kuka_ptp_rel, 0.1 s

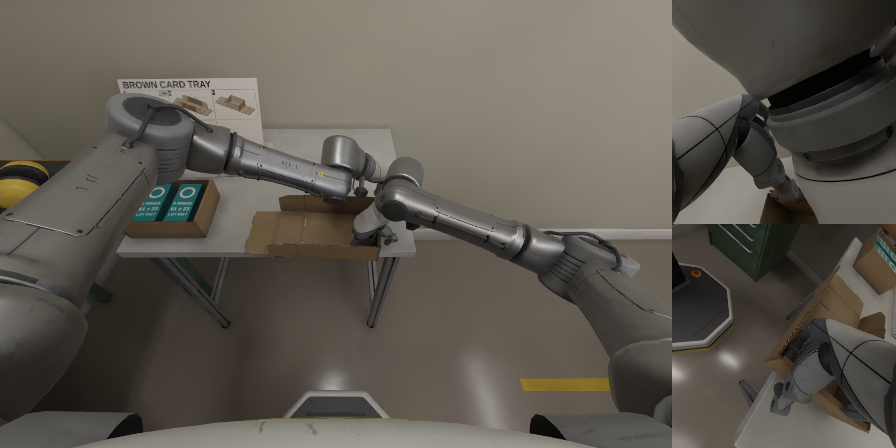R joints 43 38 -56 111 63 -82 -24, 533 -110 27, 3 -34 -94, -5 94 -34, 26, tips 15 21 122, 17 80 123, 7 47 80, -11 43 72. L joints 81 25 -102 87 54 -8 40, 634 -169 103, 1 -29 -96, -34 90 -28, 74, tips 9 10 132, 16 -112 134, 7 -47 81, -11 -43 71. Torso joints 757. Base. Head 0 52. Camera 128 0 649, 61 0 -79, 0 -100 0

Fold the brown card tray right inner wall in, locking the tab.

R: PTP_REL {A1 -0.20, A2 0.14, A3 0.65, A4 0.39, A5 -0.14, A6 0.06, A7 1.54}
R: GRIP(26.4)
L: GRIP(58.6)
